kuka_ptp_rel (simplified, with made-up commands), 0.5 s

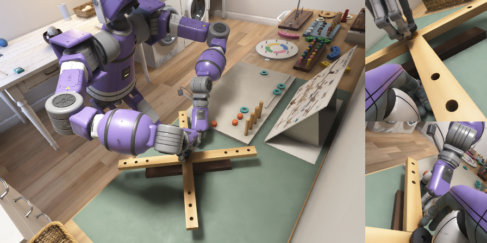R joints 121 45 -101 73 132 -75 -86, 537 -189 109, 0 1 -100, -27 96 1, 46, tips 15 16 124, 23 77 126, 6 77 125, -10 40 66. L joints 106 29 -100 104 61 -41 39, 471 -58 19, -13 -11 -98, -65 76 0, 20, tips 15 -29 124, 23 -64 125, 6 -65 125, -10 -40 66. Torso joints 387. Base. Camera 876 -542 736, -49 52 -70, 79 61 -10

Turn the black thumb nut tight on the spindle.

R: PTP_REL {A1 -0.40, A2 -20.05, A3 -2.33, A4 -22.09, A5 -9.62, A6 -31.99, A7 -49.77}
R: GRIP(45.7)
L: GRIP(19.8)
